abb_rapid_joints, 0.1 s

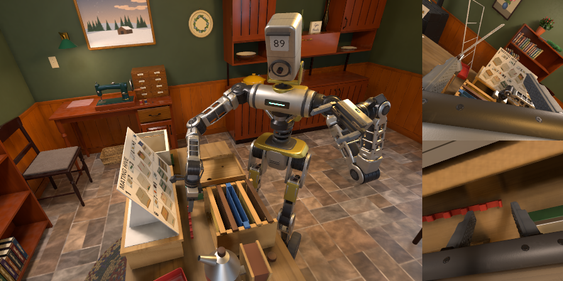R joints 61 30 -74 69 -124 81 85, 552 -226 35, 13 -13 -98, -73 -69 0, 58. L joints 31 36 30 138 -102 85 28, 395 254 488, 83 -56 -7, -49 -78 39, 110. Torso joints 467. Base. Camera 1110 313 826, -70 -49 -51, -55 83 -5
T_ROB_R: MoveAbsJ [61.1,30.0,-73.9,68.6,-123.9,80.6,85.1], vmax, fine, tool0;
T_ROB_R: g_MoveTo 58.2;
T_ROB_L: MoveAbsJ [30.8,35.6,30.3,138.5,-101.7,84.9,28.3], vmax, fine, tool0;
T_ROB_L: g_MoveTo 110.0;
Set_torso [467.5];
Set_base [0.0,0.0,0.0];

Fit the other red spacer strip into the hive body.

T_ROB_R: MoveAbsJ [62.4,27.5,-73.7,64.4,-123.6,80.4,83.4], vmax, fine, tool0;
T_ROB_L: MoveAbsJ [30.8,35.5,30.4,138.4,-101.7,84.9,28.2], vmax, fine, tool0;
